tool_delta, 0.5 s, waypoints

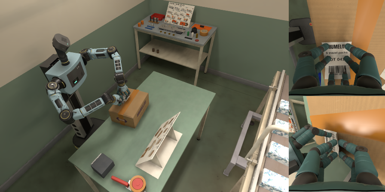R -276 1157 1087, 28 74 61, -29 67 -68, 0, tips 19 -6 130, 19 10 130, -19 11 131, -19 -5 130. L -250 1173 1151, 3 100 -2, 91 -3 -42, 37, tips 19 27 131, 19 -26 131, -19 -23 130, -19 27 131. Base. Camera 1338, -4 72 70, 100 6 0

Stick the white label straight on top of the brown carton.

R500500493500500500535t500481500i500516501m500526498r500480501 L500500504500500500502t500500500i500498500m500489503r500500500 B500500500
